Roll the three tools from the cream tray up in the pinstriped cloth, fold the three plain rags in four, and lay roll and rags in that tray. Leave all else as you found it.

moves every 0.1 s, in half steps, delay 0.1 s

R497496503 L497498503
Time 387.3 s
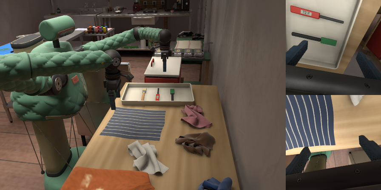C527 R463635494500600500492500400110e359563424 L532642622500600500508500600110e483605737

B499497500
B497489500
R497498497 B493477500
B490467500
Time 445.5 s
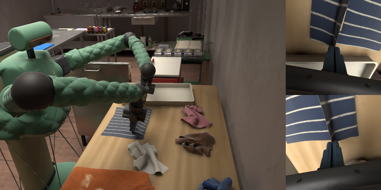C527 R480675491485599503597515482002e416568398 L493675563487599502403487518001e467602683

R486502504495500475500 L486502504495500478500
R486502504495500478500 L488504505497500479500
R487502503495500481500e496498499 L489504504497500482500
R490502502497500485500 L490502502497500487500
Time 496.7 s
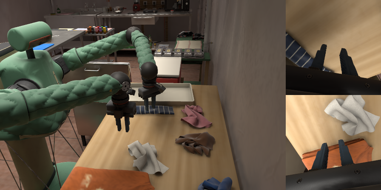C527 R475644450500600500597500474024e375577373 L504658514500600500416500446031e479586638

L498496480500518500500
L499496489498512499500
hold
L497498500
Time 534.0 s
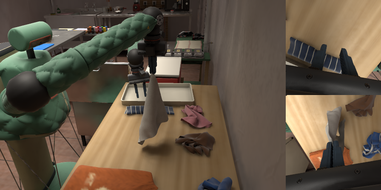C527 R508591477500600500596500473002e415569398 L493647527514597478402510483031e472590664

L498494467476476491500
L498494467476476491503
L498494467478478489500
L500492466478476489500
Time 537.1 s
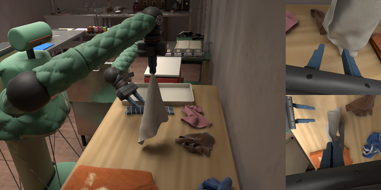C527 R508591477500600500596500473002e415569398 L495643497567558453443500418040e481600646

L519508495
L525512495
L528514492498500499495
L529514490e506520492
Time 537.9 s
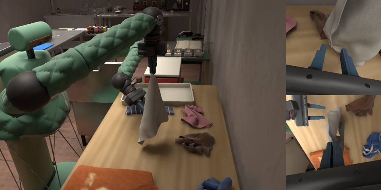C527 R508591477500600500596500473002e415568398 L506650493567557453443500418032e482606643

L517512488
L509510492
L504504495
L501500498
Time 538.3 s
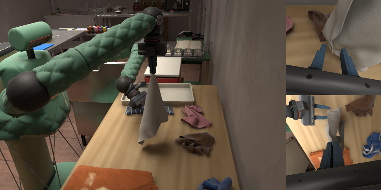C527 R508591477500600500596500473002e415568398 L509654490567557453442500418032e483608641

hold
hold
hold
L497496503500500500489
hold
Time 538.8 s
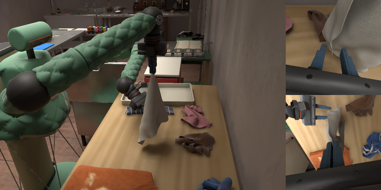C527 R508591477500600500596500473002e415568398 L510654490567557453442500418032e483608641

hold
hold
L497496500500500500490
hold
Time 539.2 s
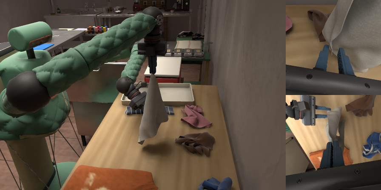C527 R508591477500600500596500473002e415568398 L510654490567557453442500418011e483608641

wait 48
L497498503500500500494
L497498503500500500494
L499496502498500499494
L499496502
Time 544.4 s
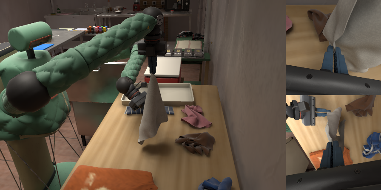C527 R508591477500600500596500473002e415568398 L510654490567557453442500418002e483608641

hold
hold
hold
hold
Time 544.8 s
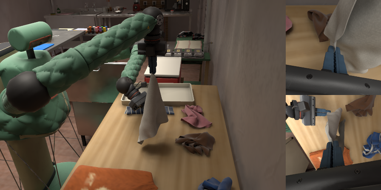C527 R508591477500600500596500473002e415568398 L510654490567557453442500418002e483608641

hold
hold
hold
hold
hold
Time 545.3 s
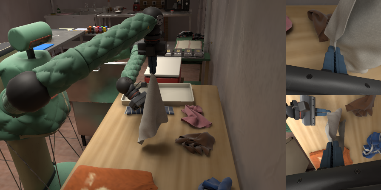C527 R508591477500600500596500473002e415568398 L510654490567557453442500418002e483608641

hold
hold
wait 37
R496498502 L496496507503502503500
R494500501 L496492515505504504500e496488507
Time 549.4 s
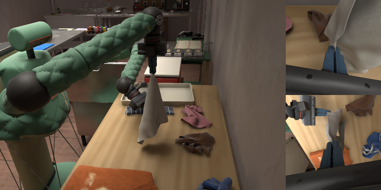C527 R508591477500600500596500473002e415568398 L510654490567557453442500419002e483608641

R491502498500504500500 L495486525509510505500
R488506495498506499500 L492484535514516509500
R487508494498506499500 L493480543519520511500
R485508496500506500500 L491478545523522514500
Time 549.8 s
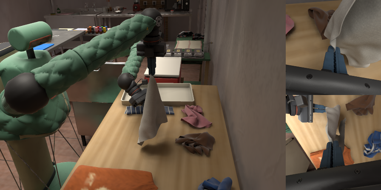C527 R507593476500600500596500471002e414569396 L509652495561563452436503423002e481603646

R487510494500508500500 L490474546523522514500e480456533
R487512494500508500500 L490474546521522515500e480460533
R485510496500506500500 L490472544521522515500
R485508496500508500500 L490470541523524514500
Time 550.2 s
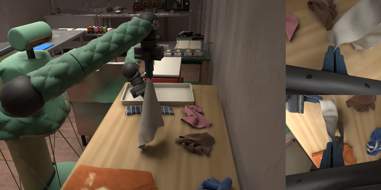C527 R504596474500600500594500466002e411571393 L507647505545577455423508437002e475591656

R487510497500508500500 L489470538523524514500
R487510497500508500500 L489470538523522514500
R486510498500508500500 L489466538523522514500
R484508497500508500500 L489464535523522514500
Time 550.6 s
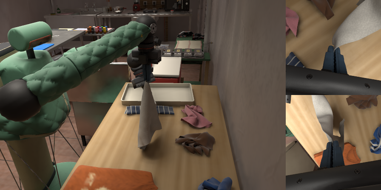C527 R502598473500600500592500461002e410572391 L505642513531587462413509451002e473587659

R484508497499506502500e500504497 L487464534523522514500
R486508498500508500500e498502499 L489462532524522512500
R486506501500508500500 L490460531524522512500
R484506500500508500500 L487458528523522514500e501480477
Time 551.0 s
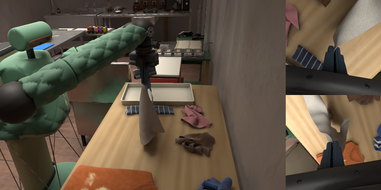C527 R499601472500600500589500455002e407573389 L503633520515596475405507470002e472581658

R484508500500508500500 L487456528523522514500
R486510501500508500500 L488456527524520512500
R486510501500508500500 L488456524526520509500
R486510504500508500500 L489454519526520506500
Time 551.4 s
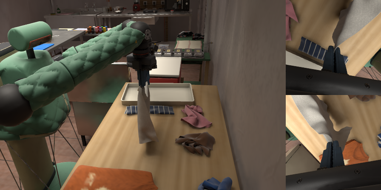C527 R496604472500600500587500450002e405574387 L501624526503599490401502486002e471575653

R486512504500508500500 L486450520529520503500
R486512504500508500500 L486450520527518502500
R486510504500508500500 L489454517526516501500
R488510505500506500500 L490460515523514501500e495470459
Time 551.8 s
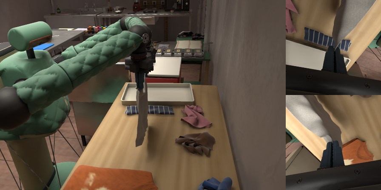C527 R493607472500600500584500445002e404575386 L499614530501599510400501501002e469567646

R492506504500504500500 L492470509516510500500e493472468
R495502503500504500500 L495478506510508501500e492476475
L496488505e497488482
hold
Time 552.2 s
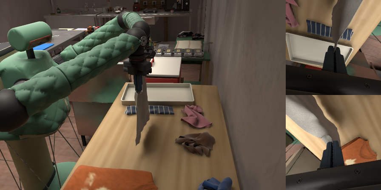C527 R492609472500600500582500442002e403576386 L497609531501598521400500509002e466560642

R497496503
hold
hold
hold
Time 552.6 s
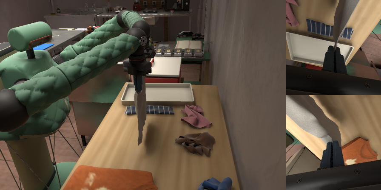C527 R492609472500600500582500442002e403576386 L498609531501598521400500509002e466560642

hold
hold
hold
hold
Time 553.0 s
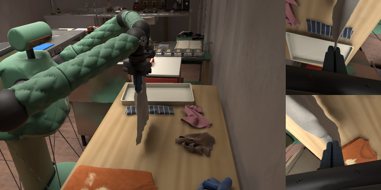C527 R492609472500600500582500442002e403576386 L497609531501598521400500509002e466560642

hold
hold
hold
hold
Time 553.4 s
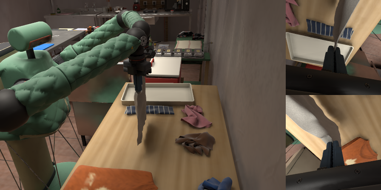C527 R492609472500600500582500443002e403576386 L498609531501598521400500509002e466560642

hold
hold
hold
hold
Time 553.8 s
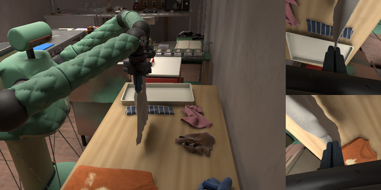C527 R492609472500600500582500443002e403576386 L498609531501598521400500509002e466560642

hold
hold
hold
hold
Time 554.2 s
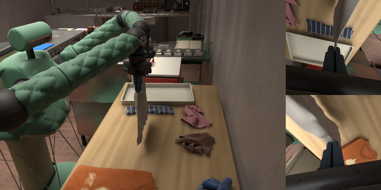C527 R492609472500600500582500443002e403576386 L498609531501598521400500509002e466560642

hold
hold
hold
hold
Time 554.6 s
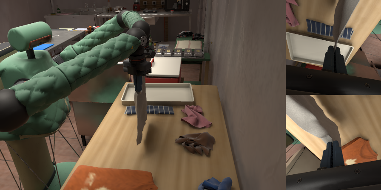C527 R492609472500600500582500443002e403576386 L498609531501598521400500509002e466560642

hold
hold
R490498502 L492498504
R483498502498498499500 L482498506
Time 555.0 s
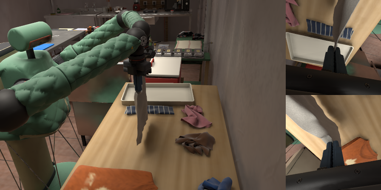C527 R492609472500600500582500442002e403576385 L497609531501598521400500509002e466560643

R470496501498494499500 L470496508
R457496501500492500500e488506490 L458496509
R448498501500492500500e480508486 L449498512
R443498499499492502500e478514482 L442500514
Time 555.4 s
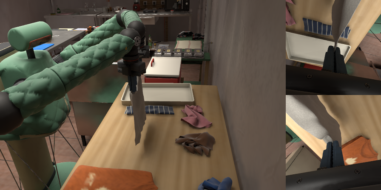C527 R485609472501600500584499446002e400577383 L491609532502598521400500509002e465559645

R442498501499492502500e479512485 L442500514
R441500503502490501500 L443500512
R439500504502490501500 L441502511
R441500503499490502500 L441502511
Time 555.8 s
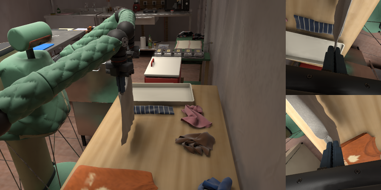C527 R473610472500600500588500452002e393579379 L478610535502598521400500509002e463558648

R439500504499492502500 L440502510e495494506
R438502506500494500500 L440502510e493490505
R433502509500496500500 L433500509
R428502508e470510486 L428502508
